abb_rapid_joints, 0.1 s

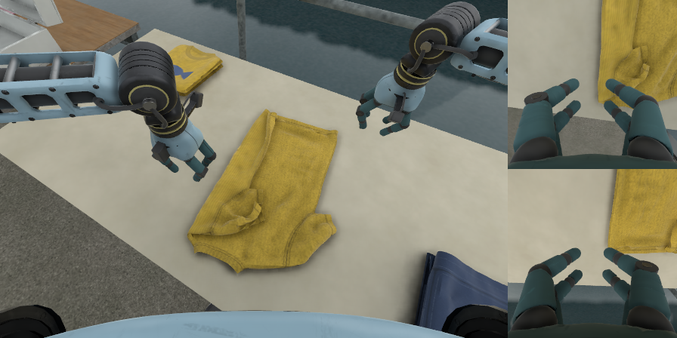R joints 106 58 -110 99 -88 77 153, 520 -286 160, 14 0 -99, 39 92 5, 31, tips 19 -23 131, 19 24 131, -19 23 131, -19 -23 131. L joints 102 47 -101 124 -90 82 -37, 399 133 160, 9 0 -100, -39 -92 -3, 36, tips 19 26 131, 19 -26 131, -19 -26 131, -19 26 131. Torso joints 687. Base. Head 0 57. Camera 123 0 574, 54 0 -84, 0 -100 0
T_ROB_R: MoveAbsJ [106.1,57.7,-109.7,98.6,-87.7,76.9,152.8], vmax, fine, tool0;
T_ROB_R: g_MoveTo 30.8;
T_ROB_R: Set_thumb [18.6,-23.4,131.0];
T_ROB_R: Set_index [18.6,23.5,130.9];
T_ROB_R: Set_middle [-18.6,23.4,131.0];
T_ROB_R: Set_ring [-18.6,-23.3,130.9];
T_ROB_L: MoveAbsJ [101.9,47.2,-101.3,123.7,-89.6,82.3,-36.8], vmax, fine, tool0;
T_ROB_L: g_MoveTo 35.7;
T_ROB_L: Set_thumb [18.7,25.9,131.2];
T_ROB_L: Set_index [18.6,-26.0,131.0];
T_ROB_L: Set_middle [-18.6,-25.8,131.1];
T_ROB_L: Set_ring [-18.6,26.1,131.3];
Set_torso [687.3];
Set_base [0.0,0.0,0.0];
Set_head [0.0,57.2];

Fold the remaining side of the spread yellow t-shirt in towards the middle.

T_ROB_R: MoveAbsJ [105.8,57.1,-109.7,97.8,-87.6,76.7,152.7], vmax, fine, tool0;
T_ROB_R: g_MoveTo 29.0;
T_ROB_R: Set_thumb [18.6,-21.4,131.0];
T_ROB_R: Set_index [18.6,22.5,130.9];
T_ROB_R: Set_middle [-18.6,22.4,131.0];
T_ROB_R: Set_ring [-18.6,-22.3,130.9];
T_ROB_L: MoveAbsJ [101.7,45.3,-101.0,124.0,-89.5,82.2,-35.1], vmax, fine, tool0;
T_ROB_L: g_MoveTo 34.8;
T_ROB_L: Set_thumb [18.7,24.9,131.2];
T_ROB_L: Set_index [18.6,-25.0,131.0];
T_ROB_L: Set_middle [-18.6,-23.8,131.1];
T_ROB_L: Set_ring [-18.6,24.1,131.3];
Set_base [0.1,-0.3,0.0];
